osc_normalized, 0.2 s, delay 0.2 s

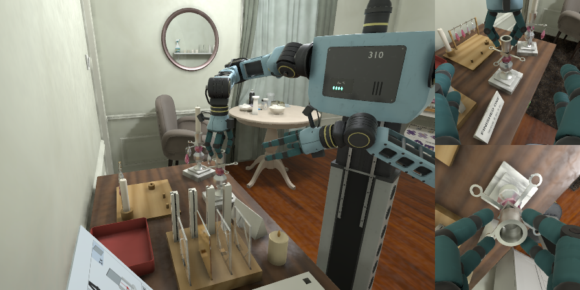R 314 -352 984, 0 0 -100, -98 -20 0, 30, tips 19 -23 131, 19 23 131, -19 23 131, -19 -23 131. L 286 -132 1054, 8 -92 -37, -100 -9 0, 112, tips 19 66 131, 19 -66 131, -19 -66 131, -19 66 131. Base. Camera 926 262 1306, -66 -68 -32, -71 70 0

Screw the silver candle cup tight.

[-0.002, 0.000, 0.001, 0.000, 0.000, 0.000, 0.68, 0.000, 0.013, 0.000, 0.000, -0.011, 0.000, 0.000, 0.034, 0.001, 0.000, -0.012, 0.000, 0.000, 0.000, 0.000, 0.000, 0.000, 0.000, -0.59, 0.000, -0.028, 0.000, 0.000, 0.020, 0.000, 0.000, 0.020, 0.000, 0.000, -0.020, 0.000, 0.000, 0.000, 0.000]
